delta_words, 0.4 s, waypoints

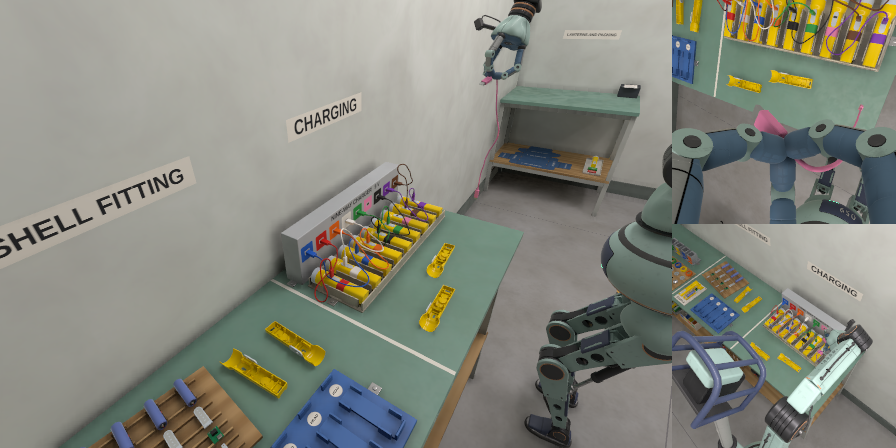R 409 186 1009, -41 87 -27, 71 49 50, 0, tips 0 -6 131, 8 4 133, -8 4 133. Base. Camera 679, -2 53 85, 100 4 0

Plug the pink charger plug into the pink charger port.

R right 8 down 6 near 4 tipaway 5 ccw 22 tipright 5t500508494i485492488m514493489 B500500500
